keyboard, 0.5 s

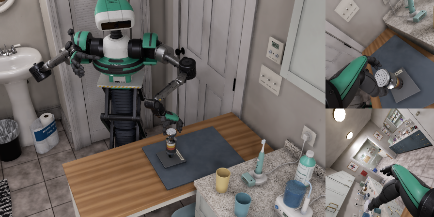R -338 764 1457, 87 0 -49, -49 3 -87, 96, tips 15 -12 123, 21 106 124, 4 106 125, -13 107 122, -28 104 102. L 41 1186 1485, -1 100 2, -93 0 -38, 67, tips 14 -6 124, 24 -88 125, 6 -87 125, -10 -40 66, -21 -39 59. Base. Camera 1390, 0 57 82, 100 1 0

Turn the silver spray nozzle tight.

L> a1 q1 x5 index 0 6 0 middle 0 6 0
